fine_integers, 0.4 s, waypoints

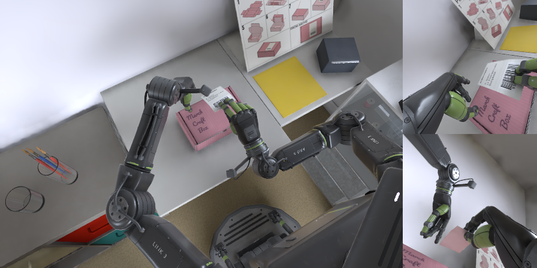R 498 -32 164, 97 0 -25, 25 1 97, 0, tips 15 41 124, 23 51 126, 6 53 124, -10 43 56, -22 42 51. L 584 44 117, -18 -7 -98, -82 57 11, 40, tips 15 -23 125, 21 -102 125, 4 -52 126, -13 -52 122, -28 -107 100. Base. Camera 176 209 903, 34 -17 -92, -49 -87 -2
49780,-3246,16361,13822,13941,10764,0,1487,4114,12383,2334,5149,12576,608,5346,12449,-985,4343,5563,-2180,4164,5100,58379,4410,11713,13816,-26070,-336,3954,1498,-2272,12477,2055,-10229,12534,437,-5223,12570,-1258,-5243,12176,-2833,-10677,10029,0,0,0

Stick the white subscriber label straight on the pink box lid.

49683,-3421,16361,13891,13893,10718,43,1616,5033,12068,2217,4601,12358,540,4954,12293,-996,4369,5537,-2127,4127,5100,58411,4335,11721,13870,-26032,-382,3229,1506,-2989,12479,2054,-10421,12521,438,-5072,12562,-1255,-5193,12165,-2830,-10642,10050,10,-17,1
